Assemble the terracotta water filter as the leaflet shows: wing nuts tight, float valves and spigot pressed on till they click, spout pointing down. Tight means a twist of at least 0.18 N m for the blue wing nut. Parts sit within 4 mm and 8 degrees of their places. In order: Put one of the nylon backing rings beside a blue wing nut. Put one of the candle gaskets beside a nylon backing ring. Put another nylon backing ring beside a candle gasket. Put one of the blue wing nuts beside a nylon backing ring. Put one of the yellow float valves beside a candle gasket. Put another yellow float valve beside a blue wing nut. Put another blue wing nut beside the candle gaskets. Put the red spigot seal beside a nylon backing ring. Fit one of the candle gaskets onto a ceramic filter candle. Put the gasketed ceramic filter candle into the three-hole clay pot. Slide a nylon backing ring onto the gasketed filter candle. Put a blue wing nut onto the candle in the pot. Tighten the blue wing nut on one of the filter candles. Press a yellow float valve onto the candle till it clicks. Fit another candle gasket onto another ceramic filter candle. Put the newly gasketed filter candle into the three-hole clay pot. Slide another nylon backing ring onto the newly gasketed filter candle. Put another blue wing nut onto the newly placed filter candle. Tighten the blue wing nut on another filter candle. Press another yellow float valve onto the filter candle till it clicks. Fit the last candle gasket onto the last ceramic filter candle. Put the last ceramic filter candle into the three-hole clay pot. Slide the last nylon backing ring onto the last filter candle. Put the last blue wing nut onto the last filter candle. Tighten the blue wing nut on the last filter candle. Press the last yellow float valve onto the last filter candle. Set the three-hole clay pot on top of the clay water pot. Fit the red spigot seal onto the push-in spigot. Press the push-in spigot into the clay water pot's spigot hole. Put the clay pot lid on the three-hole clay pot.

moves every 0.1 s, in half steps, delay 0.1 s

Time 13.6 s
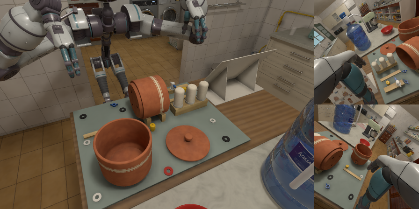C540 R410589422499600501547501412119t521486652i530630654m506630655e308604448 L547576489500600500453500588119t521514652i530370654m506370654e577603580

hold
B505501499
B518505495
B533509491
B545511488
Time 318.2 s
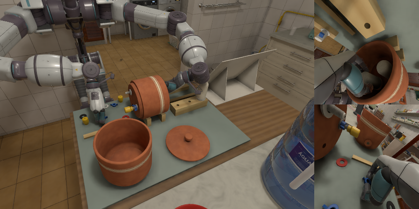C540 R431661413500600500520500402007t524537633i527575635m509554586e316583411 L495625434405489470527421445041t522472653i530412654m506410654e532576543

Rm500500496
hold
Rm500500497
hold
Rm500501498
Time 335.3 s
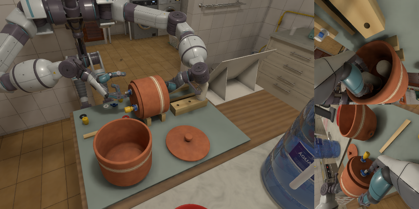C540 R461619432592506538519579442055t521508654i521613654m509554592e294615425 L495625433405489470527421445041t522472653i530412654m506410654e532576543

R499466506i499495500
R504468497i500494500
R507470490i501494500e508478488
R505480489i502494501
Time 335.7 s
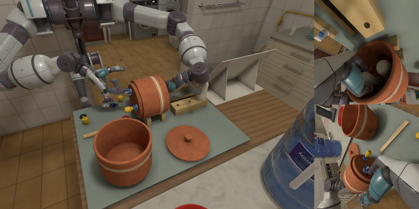C540 R460613434592506538519580442055t521508653i519611654m509554592e294613424 L495625433405488470527421445041t522472653i530412654m506410654e532576543

R503490493
hold
Ri502498500
hold
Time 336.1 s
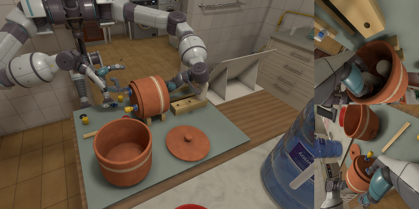C540 R461610432592506539519580443052t521508653i520607655m509554592e295611423 L495625433405488470527421445041t522472653i530412654m506410654e532576543

R505496494i502499500
R510492485i502500500
R510492478
R511500477i501501500
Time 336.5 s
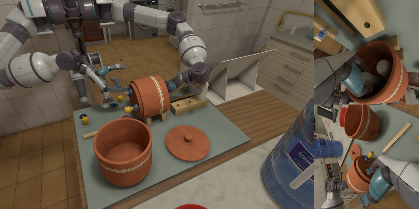C540 R462609431592506539519580443052t521508654i522606655m509554592e296610423 L495625434405488470527421445041t522472653i530412654m506410654e532576543

R510506478
R510510478i500503500 Lt500474493
R508512484
R505514489i500505500
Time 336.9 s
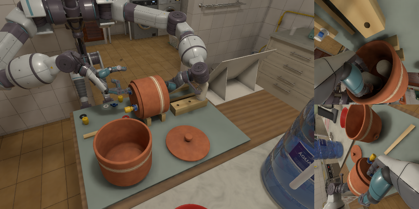C540 R464610427592506539519580442051t521508654i522605655m509554592e297610422 L495625434405488470527421445041t522472653i530412654m506410654e532576543

R505514494i500506500
R504514495i500507500
R504514495i500509500
R504516497i500511500
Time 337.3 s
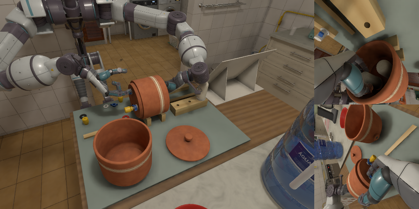C540 R464611425592506539519579442050t521508654i522602655m509554592e297611422 L495625434405488470527421445041t522472653i530412654m506410654e532576543

R504518497i499513500e497500501
R503520499i499515499
Ri498517498
Ri498520498
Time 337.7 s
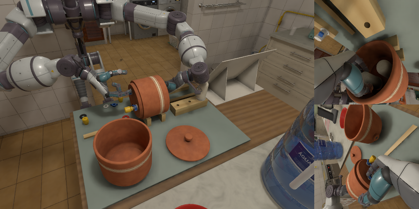C540 R464613425592506538519579442049t521508654i523599656m509554592e297610423 L495625434405488470527421445041t522472653i530412654m506410654e532576543

Ri497522498
Ri497523497
Ri497524497
Ri497525496
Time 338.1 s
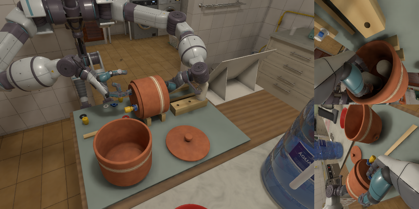C540 R464613425592505538520579442049t521508654i523601655m509554592e297611423 L495625434405488470527421445041t522472653i530412654m506410654e532576543

Ri496526496
Ri496526496
Ri496526495
R499506497i496526495
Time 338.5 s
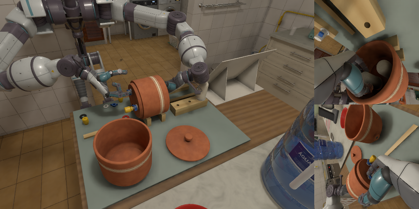C540 R464613425592505539520579441051t521508654i522604655m509554592e297611423 L495625434405488470527421445041t522472653i530412654m506410654e532576543

R492496494i497516497
R476490486t500504500i499499497
R456490477500500504500t500506497i500488492
R448496475491496514500t501509490i501483491
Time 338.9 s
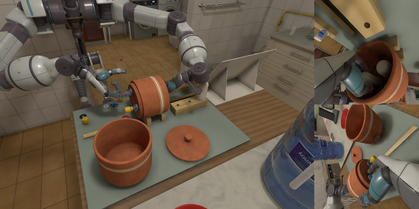C540 R463611424592505539520579442056t521508654i521615653m509554592e295610422 L495625433405488470527421445041t522472653i530412654m506410654e532576543

R449506478483490523500t503511483i503487487
R458516482477488529500t503509483i503490488e479442483
R461522484476488533500t502505490i502496492
R463522485476488533500t500505495i501496496
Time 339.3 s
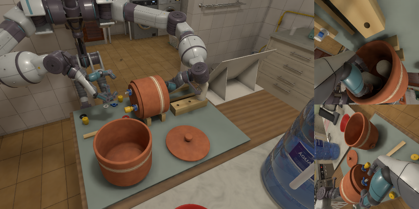C540 R452613419588521542513575435032t524522638i524594639m509554592e288601421 L495625433405488470527421445041t522472653i530412654m506410654e532576543

R461522484476488533500t500504498i500501502
R463522485476488533500t499499500i500500499
R464522487474488532500t500501499i500498499
R464522487474488532500t500499502i500499499e505460489
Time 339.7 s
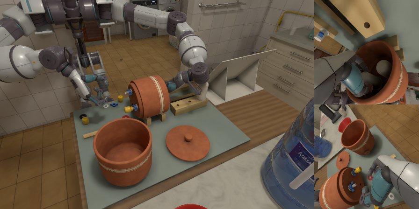C540 R444619416577547542503564423027t524526634i525592637m509554592e287593419 L495625433405488470527421445041t522472653i530412654m506410654e532576543

R464524487476488533500t500499499i500501499e508460488
R465522486476488533500t500501500i500499500e511464490
R466524488476488533500t500502499e513470491
R466522488474488532500e513470491
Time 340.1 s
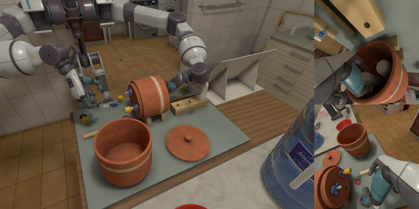C540 R435624413561570538498550413028t524525634i525592635m509554592e288585417 L495625433405488470527421445041t522472653i530412654m506410654e532576543

R465526490474488532500
R466524488474488532500
R466524488476488533500
R466526488476488533500
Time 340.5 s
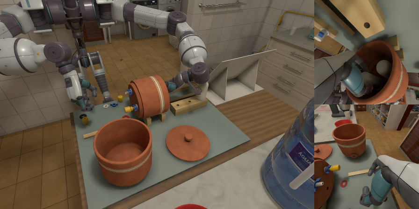C540 R427630410541587528497532405025t524527633i525590635m509554592e290580415 L495625433405488470527421445041t522472653i530412654m506410654e532576543

R468526489476488533500e519478492
R468526489474488532500e519478492
R467526491475490530500e519482493
R469532492477490529500
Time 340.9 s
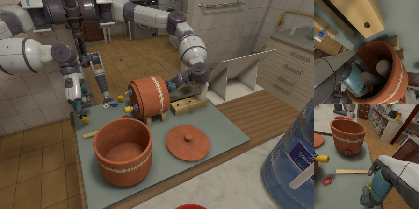C540 R419636406518597514500514401025t524527633i525590635m509554592e293576414 L495625433405488470527421445041t522472653i530412654m506410654e532576543

R473538492481492526500
R483542494487494518500
R492542498
R497528501496498503500
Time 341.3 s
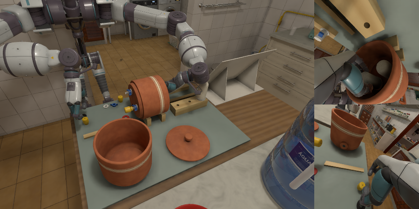C540 R412643404501600501504501400025t524527633i525590635m509554592e296576413 L495625433405488470527421445041t522472653i530412654m506410654e532576543

R499514502
hold
hold
hold
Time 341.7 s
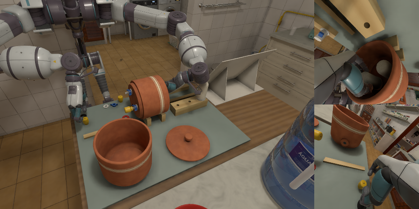C540 R412647404500600500505500400025t524527633i525590635m509554592e297578413 L495625433405488470527421445041t522472653i530412654m506410654e532576543

R502512501e503500499
R502524501e504506500
R502532501e504512500
R501530503
R501528503
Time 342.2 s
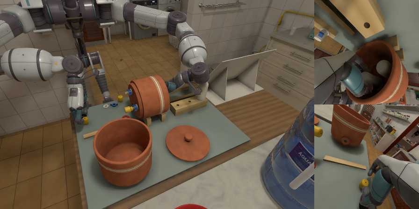C540 R412651404500600500505500400025t524527633i525590635m509554592e297579413 L495625433405488470527421445041t522472653i530412654m506410654e532576543

R502524501
R500524500
R500522500
R500514500
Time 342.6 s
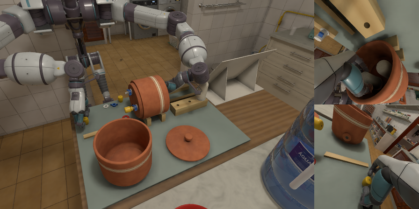C540 R412656404500600500505500400025t524527633i525590635m509554592e298582413 L495625433405488470527421445041t522472653i530412654m506410654e532576543

hold
hold
Rt500501500i500498500
Rt500504500i501495500
Rt500504500
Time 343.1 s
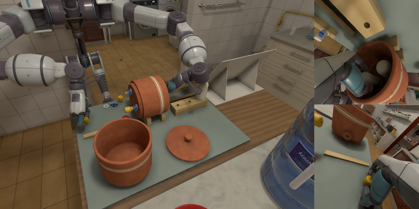C540 R412658404500600500505500400024t524527633i525589635m509554592e298583414 L495625433405488470527421445041t522472653i530412654m506410654e532576543

Rt500504500i501495500
Rt500503500i500495500
Ri500495500
Rt500502500i500495500
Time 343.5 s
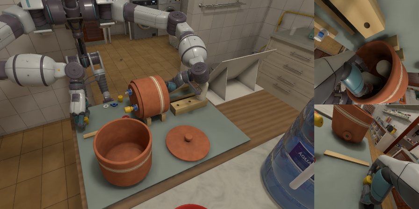C540 R412658404500600500505500400016t524532634i526582635m509554592e298583414 L495625433405488470527421445041t522472653i530412654m506410654e532576543

Rt500503500i501495500
Rt500503500i500501500
Rt500500499i500499500
Rt500505497i501494497m500500499
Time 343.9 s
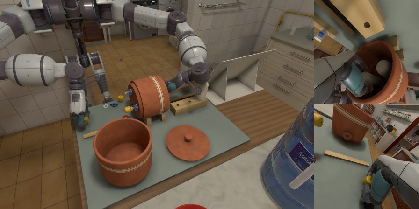C540 R412658404500600500505500400012t524534634i526580636m509554592e298583414 L495625433405488470527421445041t522472653i530412654m506410654e532576543

Rt501511495i502487494m500500496 Lt502475494
Rt501516494i503483492
Rt501514495i502487494m500500496
Rt501511497i502489496m500500496
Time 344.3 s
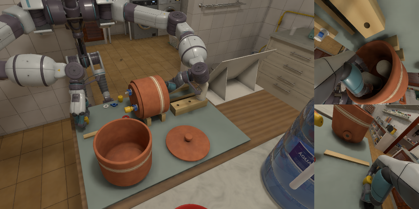C540 R412658404500600500505500400010t524535633i526577635m509554588e298583414 L495625433405488470527421445041t522472653i530412654m506410654e532576543

Rt501507498i501493497m500500496
Rm500500496
R500498500m500500496
R500490500m500500496
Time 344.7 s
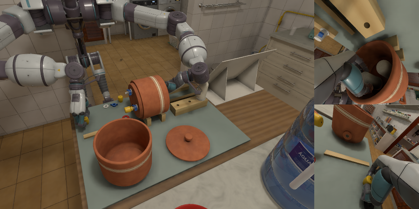C540 R412658404500600500505500400010t524535633i526578635m509554584e298583414 L495625433405488470527421445041t522472653i530412654m506410654e532576543

R500478500
R502460501m500501497e497476496
R504446502504502497500e495468496
R511446505511506490500
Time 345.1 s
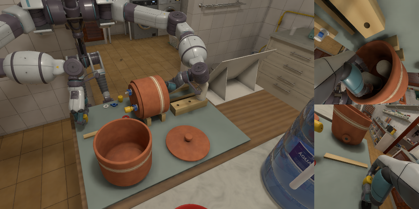C540 R412652404500600500505500400010t524535633i526578635m509555579e298581413 L495625433405488470527421445041t522472653i530412654m506410654e532576543

R516458508520508481500
R523468507525510476500
R525478508526512473500i501491496m500501500
R527484508526512473500i501492497
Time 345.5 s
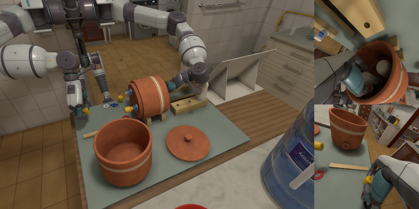C540 R417644406514598513500513401011t524535633i526578635m509555579e294579414 L495625433405488470527421445041t522472653i530412654m506410654e532576543

R525486508526512473500e476512509
R525482508526512473500t501509497i502490496
R524484509526512473500t501511496i502488495
R523486511526512473500t502513495i503487494
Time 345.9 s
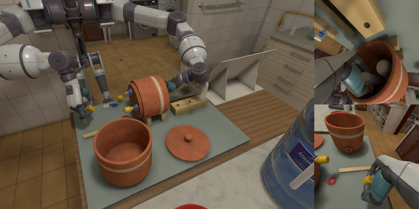C540 R423640408533590529495532405011t524535633i526577635m509556579e290582415 L495625433405488470527421445041t522472653i530412654m506410654e532576543

R526486510524514472500t502514494i503485493
R526486510524514472500t502516493i503484491
R526488510527512471500e479522512
R524486509527512471500
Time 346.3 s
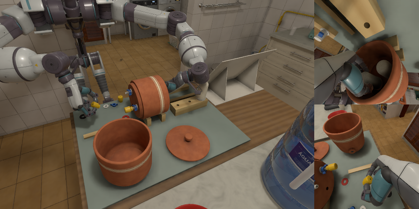C540 R429637411553575539495549413011t524536633i527577635m509556579e287587417 L495625433405488470527421445041t522472653i530412654m506410654e532576543

R523488511526512473500
R525488512526512473500
R527488513524512472500
R527488513524512472500
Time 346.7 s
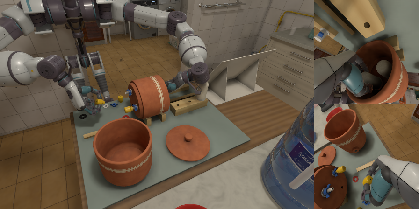C540 R435633414569555547499565424011t524536633i526577635m509556579e283592420 L495625433405488470527421445041t522472653i530412654m506410654e532576543

R527488513526512473500
R527488513527512471500e490530513
R527490513527512471500
R527490513526512473500
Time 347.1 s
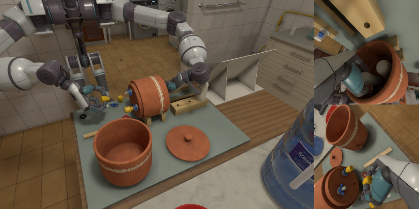C540 R441630416582532548507578437011t524536633i526577635m509556579e281599422 L495625433405488470527421445041t522472653i530412654m506410654e532576543

R529488514524512472500
R532490517524512474500
R535492519522510477500
R537494520514508484500t502514494i503485492
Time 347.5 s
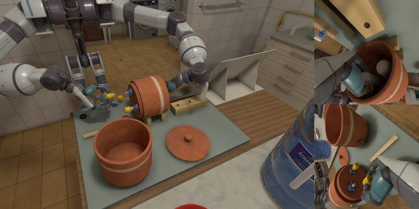C540 R448626419589508544517585451011t524536633i526577635m509556579e281607425 L495625433405488470527421445041t522472653i530412654m506410654e532576543

R536496517t502512495i503487493
R523498513t502508497i502490496m500500499
Rt501506498i501492497
hold
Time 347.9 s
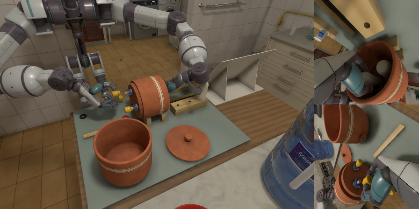C540 R454626422591502542520587454011t525535633i527577635m509556578e286611426 L495625433405488470527421445041t522472653i530412654m506410654e532576543

R500500500i501492496
hold
R505500498
R509500495e507492494
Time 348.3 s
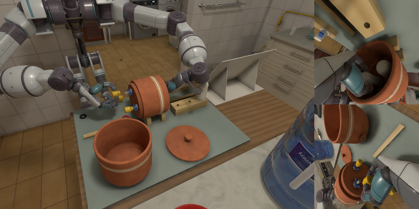C540 R454626422591502542520586454011t525535633i526577635m509556578e286612426 L495625433405488470527421445041t522472653i530412654m506410654e532576543

R511498496e510492494
R511498496499500502500
R511500496
R512498494499500502500
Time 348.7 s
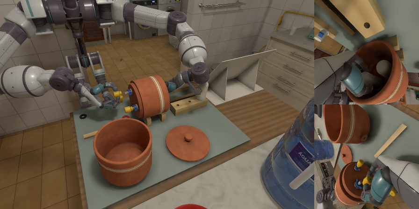C540 R456626421591502542519586454011t525535633i526577635m509556578e288611425 L495625433405488470527421445041t522472653i530412654m506410654e532576543

R511500496499500502500
R509500495
R509498495499500502500
R511498496
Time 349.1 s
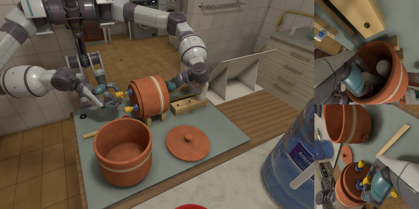C540 R458625420591503542519586453011t525535633i526577635m509556578e290610424 L495625433405488470527421445041t522472653i530412654m506410654e532576543

R510498498499500502500
R508502502
R507500503
R506502505
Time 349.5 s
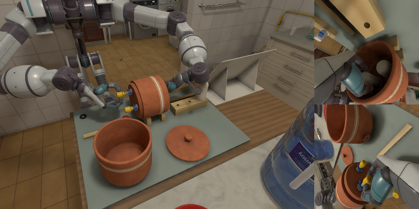C540 R460625420590504543518586453011t525535633i526577635m509556578e292610423 L495625433405488470527421445041t522472653i530412654m506410654e532576543

R507500503
R507500503
R507500503
R507500503
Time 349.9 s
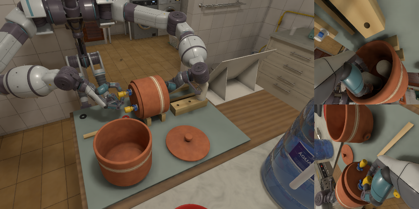C540 R461625420590504542518586453011t525535633i526577635m509556578e293611423 L495625433405488470527421445041t522472653i530412654m506410654e532576543

R507500503
R507500503
hold
hold
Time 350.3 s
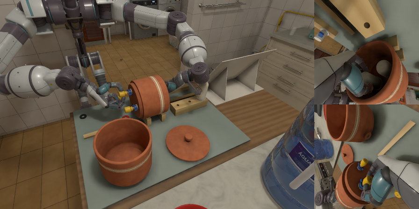C540 R462625421590504542518586453011t525535633i526577635m509556578e295611423 L495625433405488470527421445041t522472653i530412654m506410654e532576543

Rt501508497i502490495m500500501
Rt501506498i502492496
hold
hold
R504500502t501507498i501491496 L500500500
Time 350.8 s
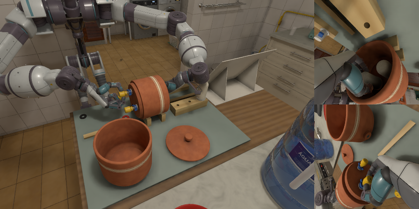C540 R462625421590504542518586453011t525535633i527577635m509556579e295611423 L495625433405488470527421445041t522472653i530412654m506410654e532576543

R505500503t501506498i501492496 L498500499
R507500503t501507498i501491496 L496500498
R509500504t501509497i502490495
R511500505t501510497i502488495 L495500497
R512500508t501512496i502487494 L493500497
R514500509t502514495i503485493 L491500496
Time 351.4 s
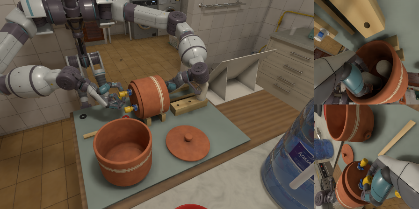C540 R462625421591504542518586453011t525536632i527577635m509556579e295611423 L495625433405488470527421445041t522472653i530412654m506410654e532576543

R515500510t502515495i503484492 L489500495
R517500510 L487500494
R518500509t501515495i502484493 L486500493
R518500509 Lt502474493i499517495m501511497e498508499
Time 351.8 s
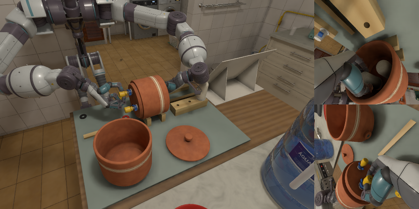C540 R463625421591504542518586453010t524536631i527577634m509556579e296612423 L495625433405489470527421445041t521472653i530412654m506410654e532576543

hold
Lt503472492m501510497
Lt503470491i500518495
Lt503468491i500520495m500511497
R513500506 L489500495
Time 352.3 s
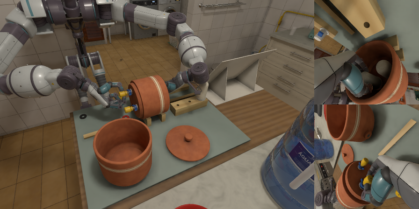C540 R463625421591504542518586453010t524536631i527577634m509556579e296612423 L495625433405489470527421445040t521472653i531412654m505410654e532577543

R509500504 L493500497
R507500503 L494500499
R504500502 L496500500
R500500500 L500500500
R498500499 L502500501
R496500498 L504500502t503470491i499519495
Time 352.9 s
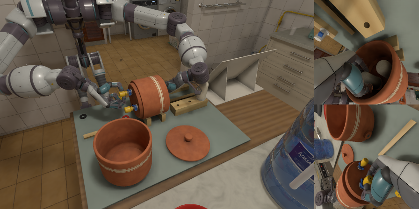C540 R463625421591504542518586453010t524536632i527577635m509556579e295612423 L495625433405488470527421445040t521472653i531412654m505410654e532577543

R495500497t502512496i502487494m500500499 L506500505
R495500497t501509497i501490496 Lt503472492i499518495m501511497
Rt502510496i502488494
Rt502512495i503486493 Li499518496
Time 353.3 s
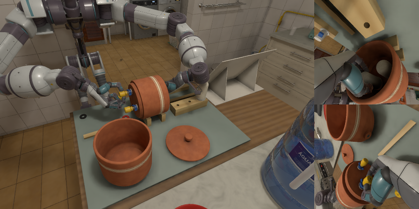C540 R462625421590504542518586453010t524536633i526578636m509556578e295612423 L495625433405488470527421445040t522472653i531412654m505410654e532577543

Rt502514494i503485492m500500501 Lt502473493
Rt501512495i502488494 Lt501479495i499513497m501508498
R498500499t500504498i500496498m500500501 L504500502t500493499i500505499m500503499
R502500501t500499500i499500500m500500499 L500500500t500501500i500500499m500499500
Ri500501500m500500499 Li500499500
Rt500499500i500501500 Li500499500m500499500
Rt500499500i500501500 Lt500501500i500499500m500499500
R498500499t500496500i500503500e496492498 L504500502t500502500i500498500m500497500
R484500492t500492502i499508499m500499504 L518500509t500503500i500497500
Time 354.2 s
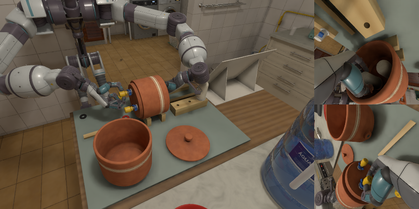C540 R462625421590504542518586453013t524534633i526580636m509556578e295612423 L495625433405488470527421445045t522474653i531410654m506408655e532577543

R463500485t500497500i499504499m500499507 L534502516i500498500
R443504480496498505500t500497500i499504500m500499507 L553504523500504496500m500501500
R436504476490496511500t501497499i500504500m500500507 L562502523499510488500i499500500
R442504482482492518500t500494501i499507500m500500507 L559502517497516479500t499501500
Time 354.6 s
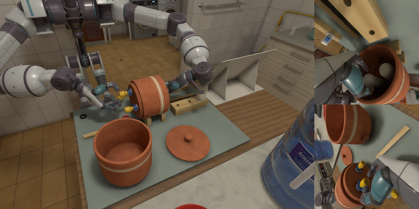C540 R456626419590506543517586452021t524529634i525585635m509555584e289610424 L501626437405489471526421445050t522477653i531407654m505405655e532577544

R452510493477488525500t500496500m500500507e479452488 L549506508498522472500t499500500e494472466
R459512498473486529500 L541504502497526470500e490466460
R461512497473486529500 L538496500496526467500t500502500i500498500m500498500
R461512499473486529500 L537490502496526467500t500506500i500494500m500495500
